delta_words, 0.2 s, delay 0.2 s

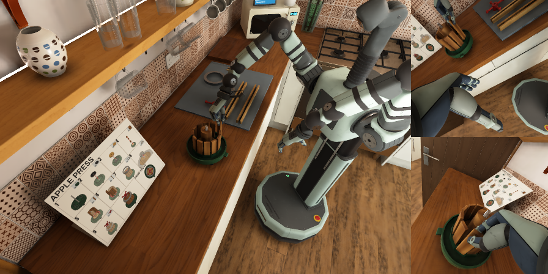R 59 776 774, 16 94 -30, -85 -3 -53, 2, tips 14 27 105, 15 45 106, 5 38 53, -9 37 47. L 375 781 636, 39 92 9, 91 -37 -17, 81, tips 13 10 103, 18 -89 104, 3 -89 105, -11 -90 102. Base. Camera 941, -1 75 66, 100 1 0

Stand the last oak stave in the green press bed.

R left 3 down 1 near 1 tipaway 0 close 2t502511497i501489496m500500500r500500500 B500500500
